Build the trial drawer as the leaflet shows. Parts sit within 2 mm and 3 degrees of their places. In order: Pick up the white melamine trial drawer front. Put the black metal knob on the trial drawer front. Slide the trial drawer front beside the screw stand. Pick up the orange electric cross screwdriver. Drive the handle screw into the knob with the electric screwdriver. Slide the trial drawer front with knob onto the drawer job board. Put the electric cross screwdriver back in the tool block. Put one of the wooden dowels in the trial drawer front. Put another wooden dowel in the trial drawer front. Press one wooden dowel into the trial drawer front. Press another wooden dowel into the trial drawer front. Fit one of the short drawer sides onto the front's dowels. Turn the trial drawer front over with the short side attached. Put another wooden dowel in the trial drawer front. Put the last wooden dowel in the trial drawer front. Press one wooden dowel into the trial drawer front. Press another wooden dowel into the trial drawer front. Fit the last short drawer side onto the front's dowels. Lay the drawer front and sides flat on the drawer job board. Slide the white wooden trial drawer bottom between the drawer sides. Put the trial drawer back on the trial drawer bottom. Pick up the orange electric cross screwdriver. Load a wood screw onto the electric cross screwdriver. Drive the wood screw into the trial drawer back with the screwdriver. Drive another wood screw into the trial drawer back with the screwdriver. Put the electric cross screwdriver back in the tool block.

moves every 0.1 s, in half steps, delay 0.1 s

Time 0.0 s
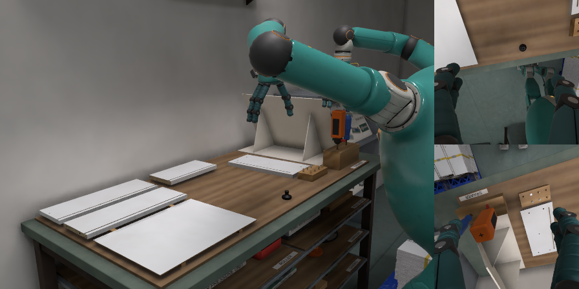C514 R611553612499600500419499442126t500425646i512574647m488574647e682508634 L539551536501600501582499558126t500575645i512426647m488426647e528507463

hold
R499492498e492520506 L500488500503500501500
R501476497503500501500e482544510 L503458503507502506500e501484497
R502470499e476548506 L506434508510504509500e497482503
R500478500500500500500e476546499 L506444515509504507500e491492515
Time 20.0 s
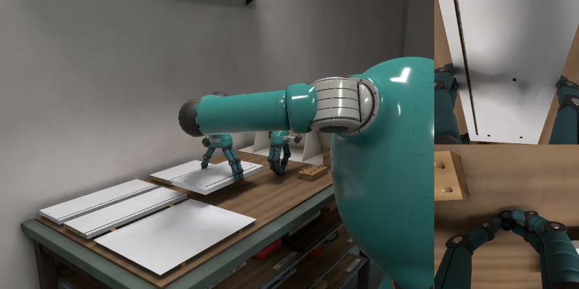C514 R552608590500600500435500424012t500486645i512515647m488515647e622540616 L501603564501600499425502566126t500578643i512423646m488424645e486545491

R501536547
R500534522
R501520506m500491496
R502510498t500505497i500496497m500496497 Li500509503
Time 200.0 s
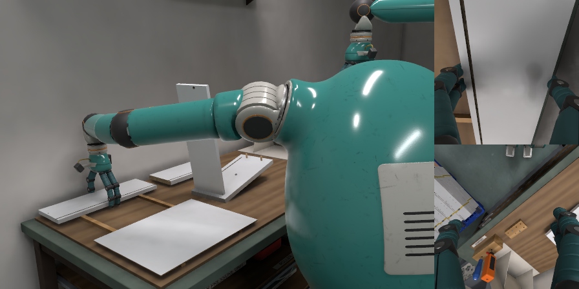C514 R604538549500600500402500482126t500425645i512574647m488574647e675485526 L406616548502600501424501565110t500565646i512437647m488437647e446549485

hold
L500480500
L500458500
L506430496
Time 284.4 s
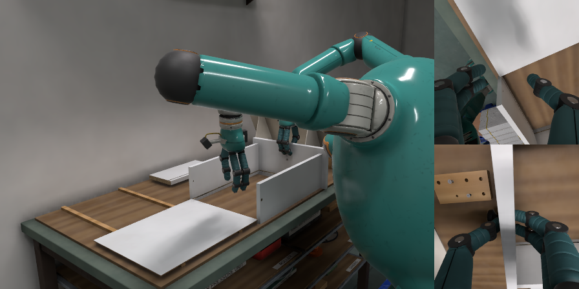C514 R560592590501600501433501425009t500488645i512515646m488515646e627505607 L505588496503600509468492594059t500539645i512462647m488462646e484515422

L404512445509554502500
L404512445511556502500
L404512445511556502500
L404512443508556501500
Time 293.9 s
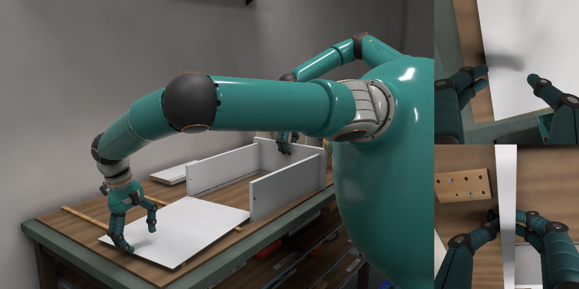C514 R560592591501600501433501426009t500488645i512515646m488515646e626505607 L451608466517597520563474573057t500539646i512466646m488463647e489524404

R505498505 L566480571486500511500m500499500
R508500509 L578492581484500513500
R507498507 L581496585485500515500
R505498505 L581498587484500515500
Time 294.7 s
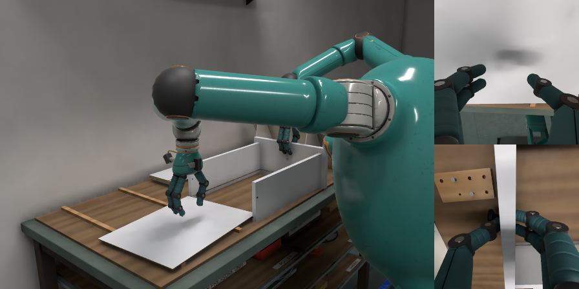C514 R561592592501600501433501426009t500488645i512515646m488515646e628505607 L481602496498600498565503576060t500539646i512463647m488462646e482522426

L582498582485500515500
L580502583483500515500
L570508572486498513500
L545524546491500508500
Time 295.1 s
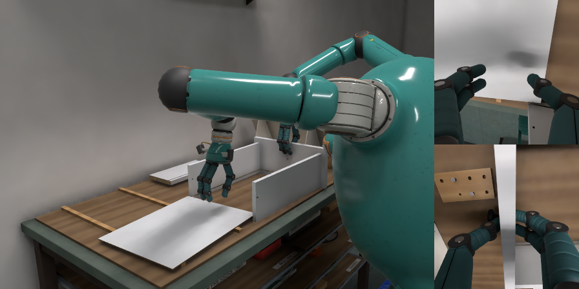C514 R561592592501600501433501426009t500488645i512515646m488515646e627504607 L499602514487598485564520574060t500539646i512463647m488462646e481524456

L522532520
L507520507500500500500
hold
hold
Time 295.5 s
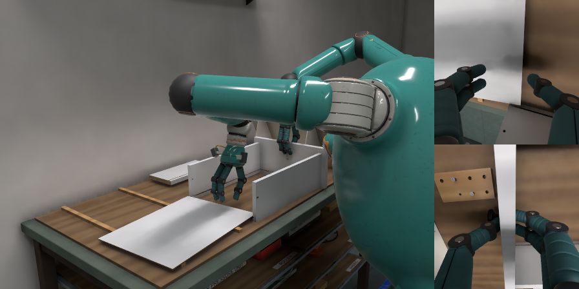C514 R561592592501600501433501426009t500488645i512515646m488515646e627504607 L505607521483597480563526573060t500539646i512463647m488462646e484528468

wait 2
L500502498
R505498503 L500512498
R510498508 L500522500
R512498512 L500528500
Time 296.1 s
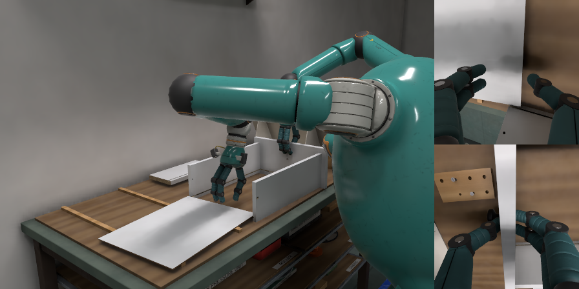C514 R561592593501600501433501426009t500488645i512515646m488515646e628504607 L505608521483597481563526573060t500539646i512463647m488462646e484528468

R510498512 L498526498
L495516493
L492506489
L490500488
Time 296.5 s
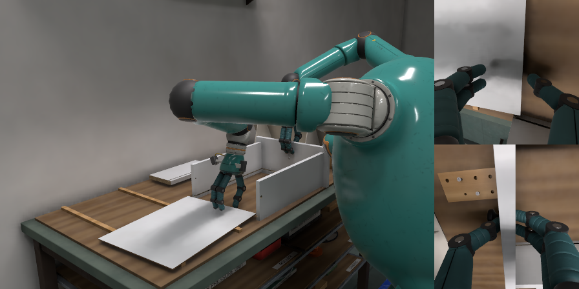C514 R563592595501600501433501426009t500488645i512515646m488515646e630504607 L504613520483597480563526573060t500539646i512463647m488462646e484531468

L490500488
L492500487
L493500485e496490491
L497500484
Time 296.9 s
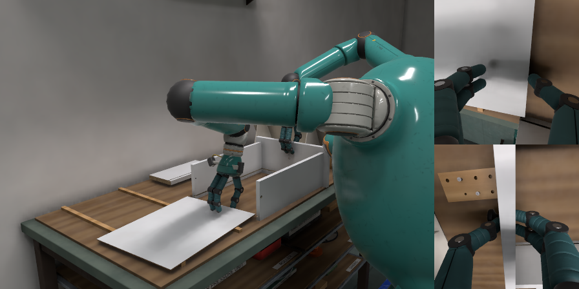C514 R563592595501600501433501426009t500488645i512515646m488515646e630504607 L502613518483597481563526573060t500540646i512463647m488462646e483531465

L501500486
L503498485t500499500
L503500483
L503500483
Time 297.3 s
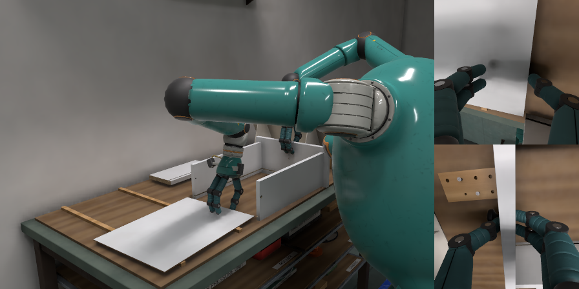C514 R563592595501600501433501426009t500488645i512515646m488515646e630505607 L502613514483597481563526573061t500540646i512463647m488462646e482530463

Ri500474486 L503500485t500498500
L502500491
hold
hold
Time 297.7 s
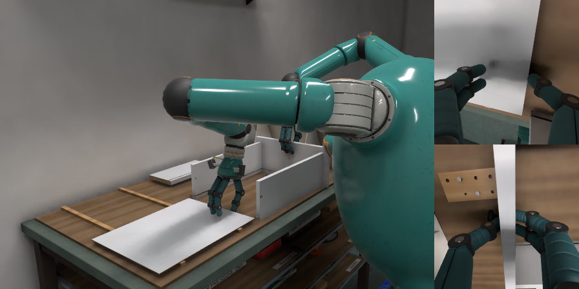C514 R563592595501600501433501426009t500488645i512515646m488515646e630505607 L503613511483597481563526573060t500539646i512463647m488462646e481529460

hold
hold
hold
L503480504t500499500i500505500m500508500
L506454509t500499500m500510500
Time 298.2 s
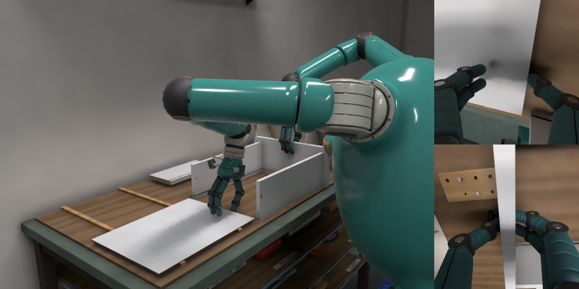C514 R563592595501600501433501426009t500488645i512515645m488515646e630505607 L503613511483597480563526573060t500539646i512463647m488462646e481529460

L502424510t500501500i500505500m500505500
L501406508500494500500t500501500i500505500m500505500
L513410506504476499500t500499500i500502500m500500501
L527424505508456501500t500490499i500506499m500507499
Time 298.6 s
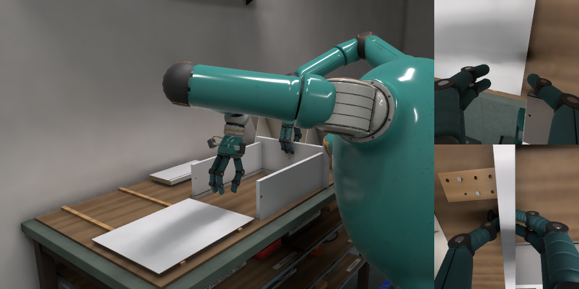C514 R563592595501600501433501426009t500488645i512515645m488515646e630505607 L504595513484597481560525576053t500539646i512468647m488470646e482521459

L537444503510440500500t500497500i500503500m500502500e508466499
L541462503510434500500t500495500e506472499
L543470502512432500500t500498500i500502500m500501500e506478497
L545474500512432500500t500485496i500511497m500510497
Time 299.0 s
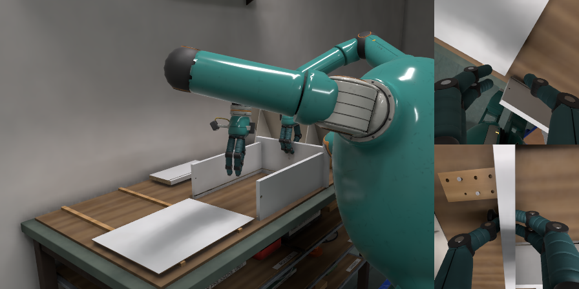C514 R563593595501600501433501426009t500488645i512515645m488515646e630504607 L512584514492598483520518596044t500534645i512472647m488473646e483514458

L543478500513432502500t500497500i500501500m500499500
L545492500513430502500t500493499i500505499m500504499
L545502500514430499500t500504502i500495502m500494502
L545510500514432499500i500496501m500496501e502492500
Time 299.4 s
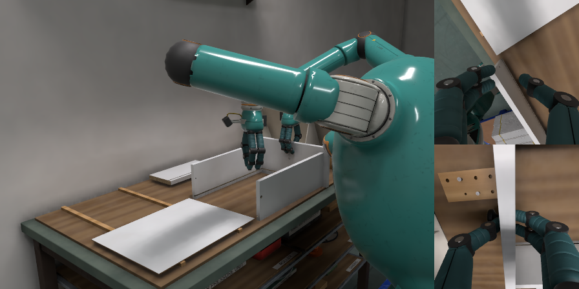C514 R563592595501600501433501426009t500488645i512515645m488515646e630504607 L522581514498600490469508595033t500526644i512476646m488476646e484511458

L545512500514432499500e505488505
R502498500 L543512500512436500500e503494507
L525506502508460499500
L508502501502486500500
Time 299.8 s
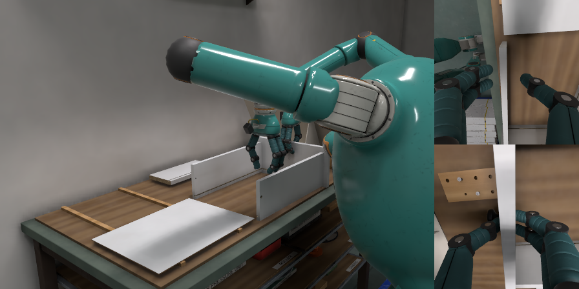C514 R563592595501600501433501426009t500488645i512515645m488515646e630504607 L532583514500600500429500570039t500529645i512473647m488472647e485509458

hold
hold
hold
hold
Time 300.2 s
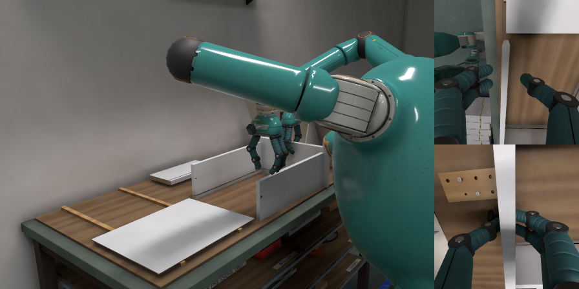C514 R563592595501600501433501426009t500488645i512515645m488515646e630504607 L532583514500600500427500568039t500529645i512472647m488472647e485509459

hold
L504524497
L505546495
L505552493
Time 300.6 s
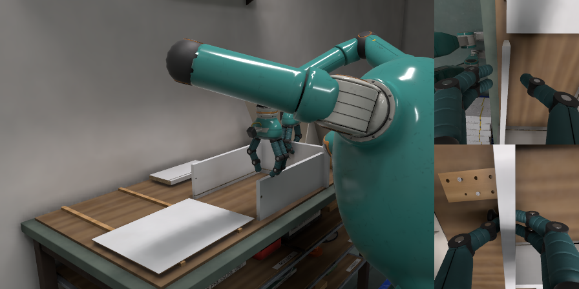C514 R563593595501600501433501426009t500488645i512515645m488515646e630504607 L532587514500600500427500568039t500529645i512472647m488472647e484510459

L503548495
L504544497
L502538500
L500524500
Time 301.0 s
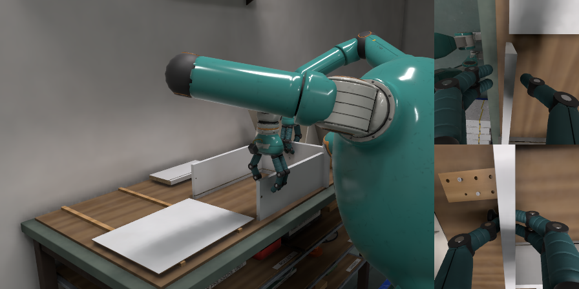C514 R563592595501600501433501426009t500488645i512515645m488515646e630504607 L533597513500600500427500568039t500529645i512472647m488472647e483517462

hold
hold
Lt500496500i500505500m500504500
Lt500495500m500505500
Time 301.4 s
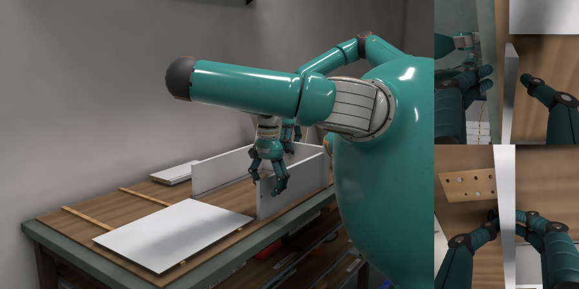C514 R563592595501600501433501426009t500488645i512515645m488515646e630504607 L533599514500600500427500568039t500529645i512472647m488472647e483519462

Lt500495500i500506500m500505500
Lt500495500i500506500m500505500
Lt500495500i500506500m500505500
Lt500495500i500506500m500505500
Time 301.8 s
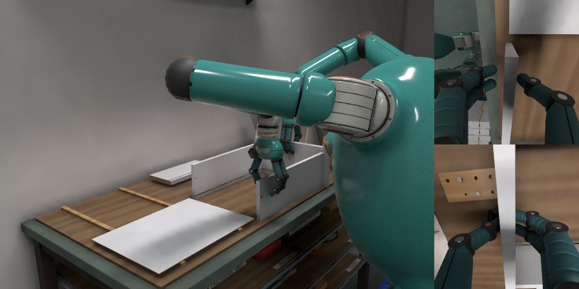C514 R563592595501600501433501426009t500488645i512515645m488515646e630504607 L533599514500600500427500568027t500523645i512479647m488478647e483519462

Lt500495500i500506500m500505500
Lt500495500i500506500m500505500
Lt500495500i500506500m500505500
Lt500495500i500506500m500505500
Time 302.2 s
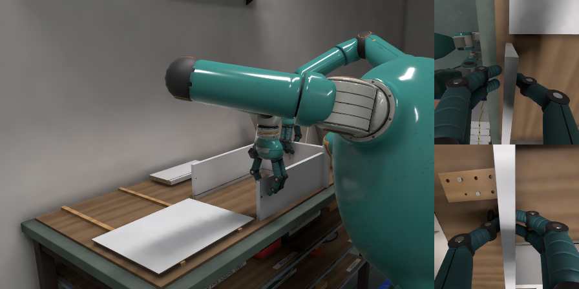C514 R563592595501600501433501426009t500488645i512515645m488515646e630504607 L533599514500600500427500568015t500517646i512486647m488483647e483519462

Lt500501500i500506500m500505500
Lt500501500i500506500m500505500
Li500501499m500505500
Lm500505500
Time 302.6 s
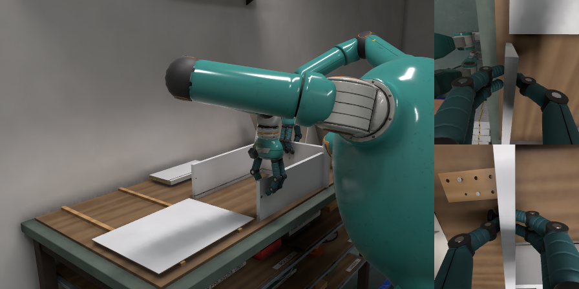C514 R563592595501600501433501426009t500488645i512515645m488515646e630504607 L533599514500600500427500568010t500517646i512490648m488489647e483519462

Lm500505500
Lt500492497i500508497m500505498
Lt500480491i500517493m500514493
Lt500469483i500525488m500523487
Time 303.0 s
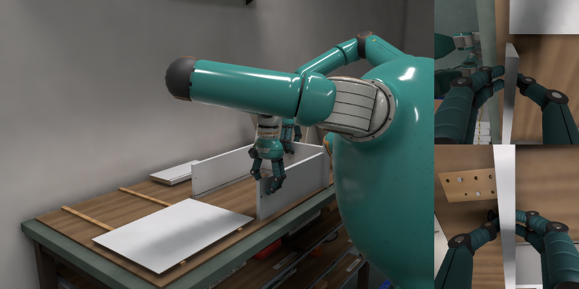C514 R563592595501600501433501426009t500488645i512515645m488515646e630504607 L533599513500600500427500568008t500516646i512491646m488491647e483519462

Lt500467480i500526486m500525485
Li500526486
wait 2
R494498499 L497500496500498500500t500469481
R489500498 L495500495500496500500
R487500498 L495500493500496500500
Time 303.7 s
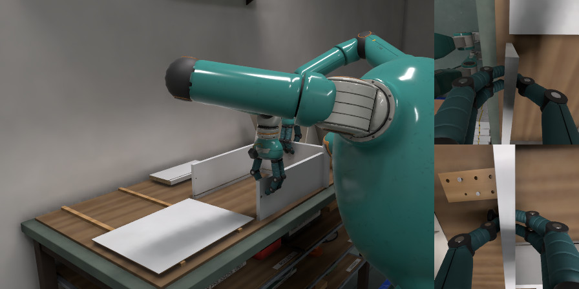C514 R563592595501600501433501426009t500488645i512515645m488515646e630504607 L533599513500600500426500568005t500514645i512492646m488492646e483519462

R487498498 L495502493500496500500
R486500499 L494502491500496500500
R486500499 L494502491
R487500498500498500500 L497502493500498500500
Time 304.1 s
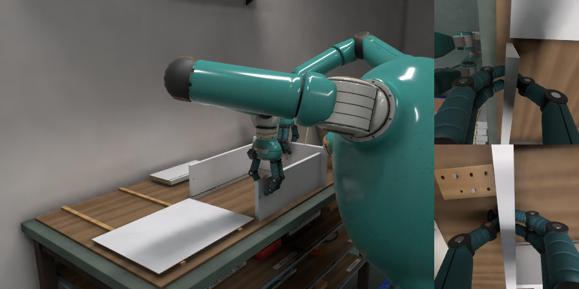C514 R560593594501600501433501426009t500488645i512515645m488515646e627505607 L531599512500600500424500565005t500514645i512492646m488492646e483519460

R490500500
R492500499 L500502498
hold
hold
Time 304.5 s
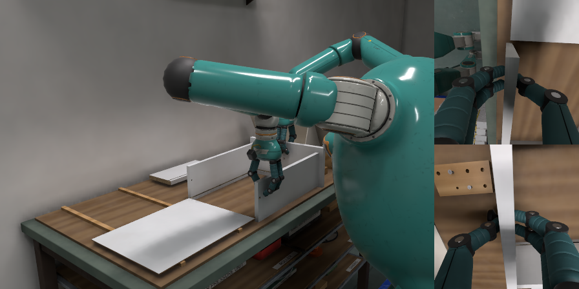C514 R558593594501600501434502425009t500488645i512515645m488515646e625505607 L531599511500600500424500565005t500514645i512492646m488492646e482519459

hold
hold
hold
R497500496 L500502498
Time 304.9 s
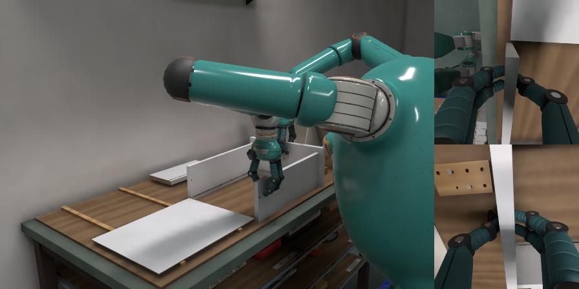C514 R558593594501600501434502425009t500488645i512514645m488515646e625505607 L531599511500600500424500565005t500514645i512492646m488492646e482519459

R495502495 L497502496
R492502489t500528484 L497502496
R489502484 L497502496e499494496
R487502482 L495502493e499492492
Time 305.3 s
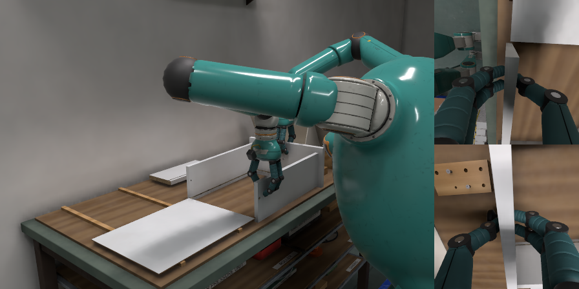C514 R557593593501600501434502425009t500488645i512514645m488515646e624505607 L531599511500600500424500565005t500514645i512492646m488492646e482519458

R486502480 L490502490
R489502484 L490502488
L490502488
L493502493
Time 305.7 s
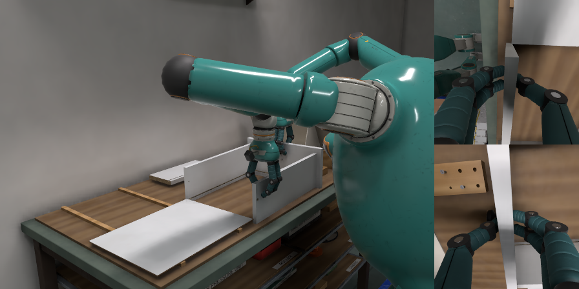C514 R555593591501600501434502425009t500487645i512513645m488514645e622505606 L529599509500600500424500565005t500514645i512492646m488492646e482518455

Rt500530483i500476487
hold
hold
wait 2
R500502500 L498502500
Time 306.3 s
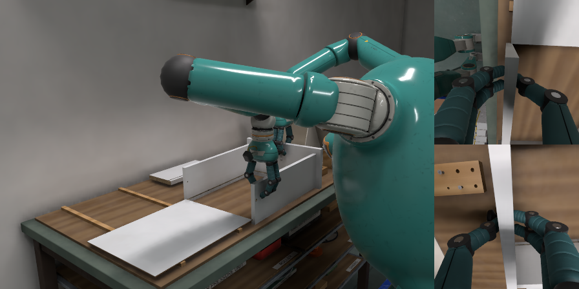C514 R555593590501600501434501425009t500488645i512514645m488514645e621505606 L528599508500600500424500565005t500514645i512492646m488492646e482518454

R500500502 L498502502
R499500504 L499502504
R499500504500502500500 L501500506
hold
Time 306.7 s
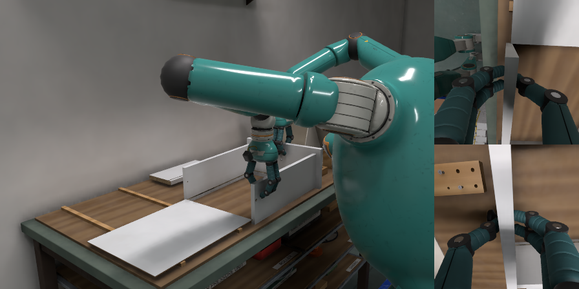C514 R555593590501600501434501425009t500488645i512514645m488514646e621505606 L528599508500600499424501565005t500514645i512492646m488492646e482518455

hold
hold
hold
hold
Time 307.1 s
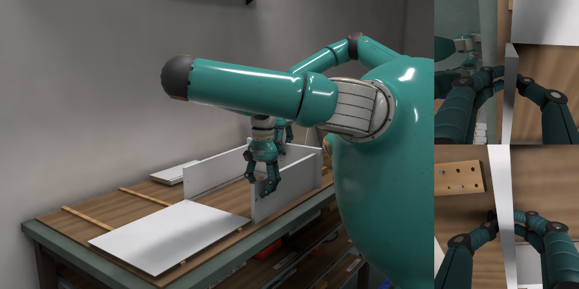C514 R555593591501600501434502425009t500488645i512514645m488514646e621505606 L528599508500600499424500565005t500514645i512492646m488492646e482518455

Lt500469482i500527485
Lt500477489i500520491m500518491
Lt500493498i500506498m500506498
L500492500t500501500i500499500m500499500
L500460500t500502500i500498500m500498500
L493432495500504500500t500499499i500501499m500501499
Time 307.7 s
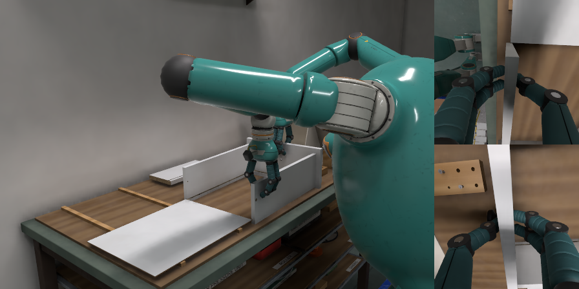C514 R555593591501600501434502425009t500488645i512514645m488514646e621505606 L528599509500600500424500565008t500516646i512491647m488491647e482518455

L466436480502518502500t500499499i500500499m500500499
L438458463506532501500t500506499i500492499m500491499
L415488447508544499500t500516500i500480499m500481500
L401510439508552501500t500524500i500474500m500474500e514506369
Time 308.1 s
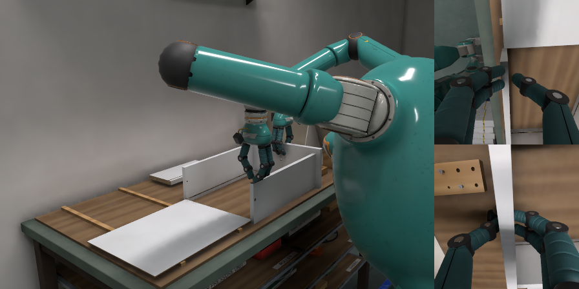C514 R555593591501600501434502425009t500488645i512514645m488514646e621505606 L521586505500600502433498574011t500517645i512489646m488489646e482511441

L395516436509556502500t500518501i500478501m500478501
L397516436509556502500t500510500
L397518436510556500500m500494500
L395518436510556500500i500498500
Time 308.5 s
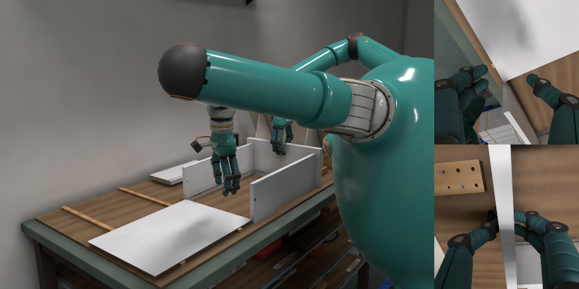C514 R555593591501600501433502425009t500488645i512514645m488514646e621505606 L499589491502600509467492594057t500539645i512464647m488464647e487513414

L397516436509556502500
L399516437509556502500
L397516438510558500500
L395516438510558500500
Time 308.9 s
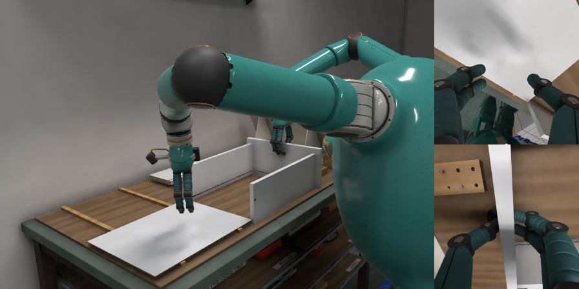C514 R555593591501600501433502425009t500488645i512514645m488514646e621505606 L476593478507599515508484598060t500539645i512462647m488462646e494514400

L397516438509556502500
L399520439509554502500e488510514
L410528445508550501500e480514526
L424538455506542501500
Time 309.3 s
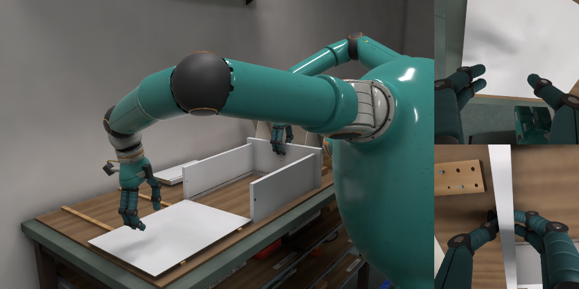C514 R555593591501600501433502425009t500488645i512514645m488514646e621505606 L454596464514597519547477585060t500539645i512462647m488462646e493517400

L458554471504524501500
L486554490
L498532498500502502500
hold
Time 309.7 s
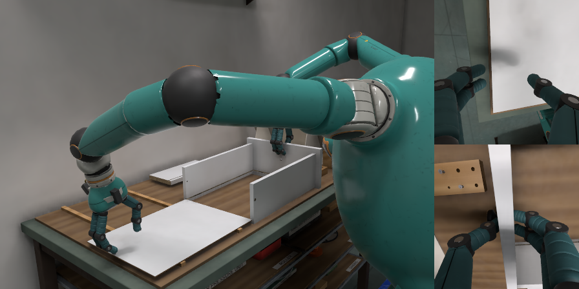C514 R555593591501600501433502425009t500488645i512514645m488514646e621505606 L443606458518596520562473573060t500539645i512462647m488462646e489522405

L500500500
hold
hold
hold
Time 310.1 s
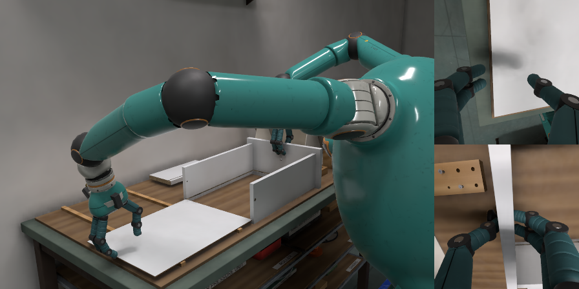C514 R555593591501600501433502425009t500488645i512514645m488514646e621505606 L443608458517596520563474573060t500539645i512462647m488462646e489523406

hold
Ri500476488m500475488
hold
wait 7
R502500498 L500508502
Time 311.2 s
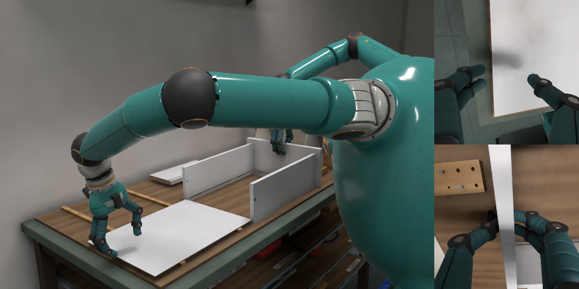C514 R555593591501600501434502425009t500488645i512514645m488514646e621505606 L443608458517596520563474573060t500539645i512462647m488462646e489523406

R504500497 L501514504
L499516504
L499516504
L501514504
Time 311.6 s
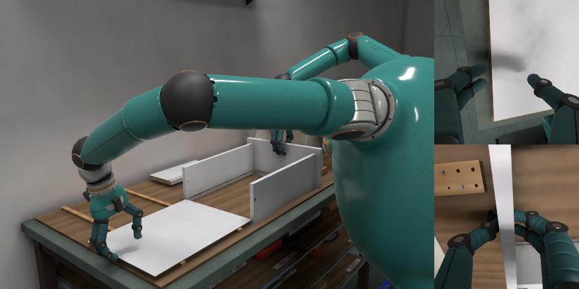C514 R555593591501600501433502425009t500488645i512514645m488514646e622505606 L443610459517596520563474573060t500539645i512462647m488462646e488524406

L503508504
L503504504
L503504504
R502500500 L503504504
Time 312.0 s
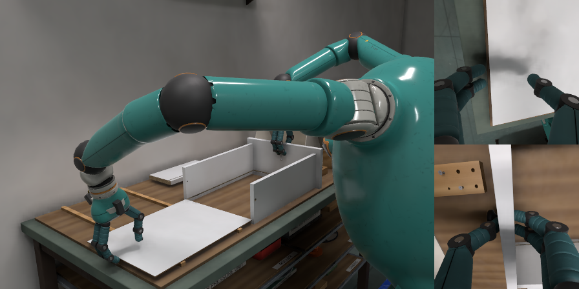C514 R555593591501600501433501425009t500488645i512514645m488514646e622505606 L443612460517596520563474573060t500539645i512462647m488462646e488525407

L502504502
hold
hold
hold
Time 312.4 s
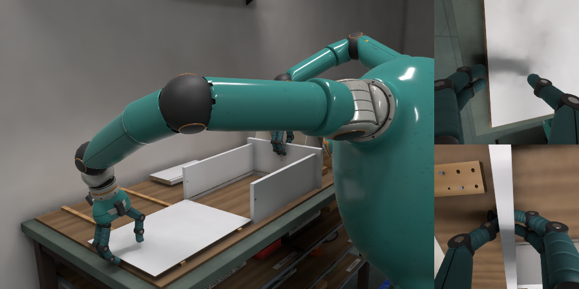C514 R555593591501600501433501425009t500488645i512514645m488515646e622505606 L444613460517596520563474573060t500539645i512462647m488462646e488525407

hold
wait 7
R502500500
hold
R504500497
